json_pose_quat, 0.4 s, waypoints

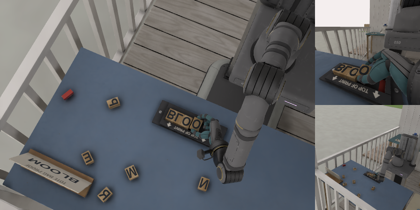R 355 -137 51, -11 -74 -67, -99 2 14, 23, tips 14 14 105, 13 61 105, 6 38 52. Base. Camera 719 -105 1301, -28 -14 -95, -42 91 -1
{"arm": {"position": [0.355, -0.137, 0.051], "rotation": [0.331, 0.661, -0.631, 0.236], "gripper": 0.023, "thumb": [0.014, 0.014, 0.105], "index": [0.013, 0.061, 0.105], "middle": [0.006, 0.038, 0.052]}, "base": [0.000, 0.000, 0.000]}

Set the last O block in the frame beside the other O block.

{"arm": {"position": [0.359, -0.137, 0.038], "rotation": [0.323, 0.657, -0.637, 0.242], "gripper": 0.008, "thumb": [0.014, 0.026, 0.103], "index": [0.014, 0.049, 0.102]}}
